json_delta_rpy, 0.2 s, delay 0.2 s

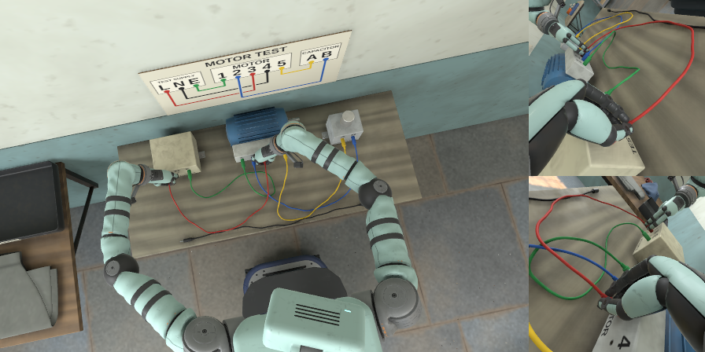R 543 2 65, 0 0 -100, -1 100 0, 5, tips 19 31 105, 18 48 106, 3 49 105. L 538 327 67, 0 0 -100, -1 100 0, 3, tips 16 -32 104, 18 -45 104, 3 -49 106. Base. Camera 196 33 1485, 21 -1 -98, -20 -98 -3

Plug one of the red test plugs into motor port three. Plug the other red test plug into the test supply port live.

{"right": {"position": {"x": -1.4, "y": 0.5, "z": 0.6}, "grip": 0.00, "thumb": {"thumb_x": 1.6, "thumb_y": -0.4, "thumb_z": 0.9}}, "left": {"grip": 0.00, "thumb": {"thumb_x": -0.5, "thumb_y": 1.7, "thumb_z": 0.3}, "index": {"index_x": 0.5, "index_y": -0.9, "index_z": 0.0}}}
